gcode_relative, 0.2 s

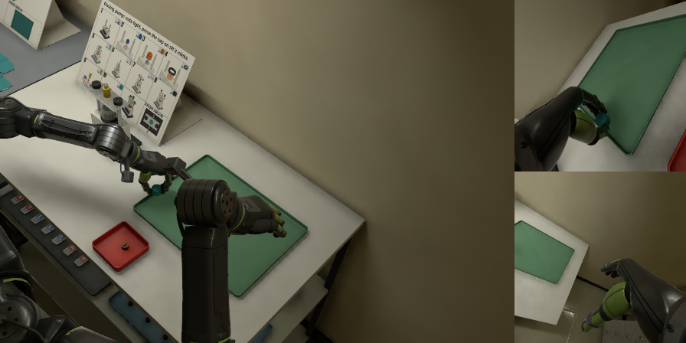R 418 -326 1227, 0 0 -100, 100 0 0, 96, tips 15 -12 123, 21 106 124, 4 106 125, -13 107 122, -28 104 102. L 522 118 864, 0 0 -100, -94 34 0, 19, tips 15 -29 124, 24 -63 126, 6 -63 125, -10 -40 58, -22 -41 53. Base. Camera 9 -709 2017, 50 46 -74, 75 -65 11

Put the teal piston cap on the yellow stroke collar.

T2 G91 G1 X2.6 Y27.1 Z37.0 A0.0 B-0.1 C3.5 S4.3
T2 M100 (ring) 0.1 -1.0 -1.1
